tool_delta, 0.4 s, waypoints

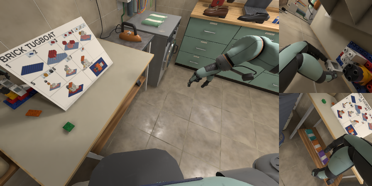R 261 368 311, 0 100 -1, -100 0 7, 32, tips 12 9 104, 13 69 105, 5 37 62. L -659 389 353, -13 99 9, -47 2 -88, 16, tips 13 -18 105, 13 -57 106, 5 -38 53. Base. Camera 1393, 1 81 59, 100 -1 0

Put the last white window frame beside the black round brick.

R500500500500500500499t500499500i500499500m500500500 L502500515500500500485t501483496i502517495m500500500 B500500500
